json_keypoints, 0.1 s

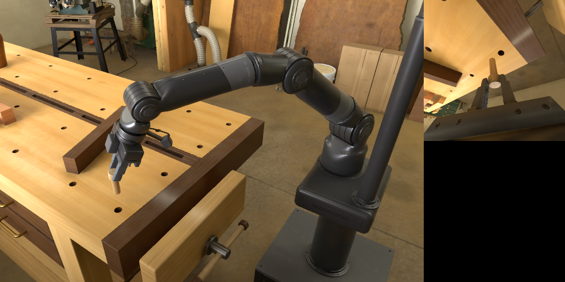R 461 701 1057, 37 21 -91, -84 50 -22, 26. Camera -118 1110 1585, 47 -69 -55, -82 -57 0
{"arm": {"points": [416.9, 676.1, 1166.1, 480.1, 689.4, 1062.3, 441.6, 712.5, 1052.1]}}

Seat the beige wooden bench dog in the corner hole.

{"arm": {"points": [405.6, 696.9, 1151.9, 459.9, 716.6, 1046.2, 443.1, 726.4, 1041.3]}}
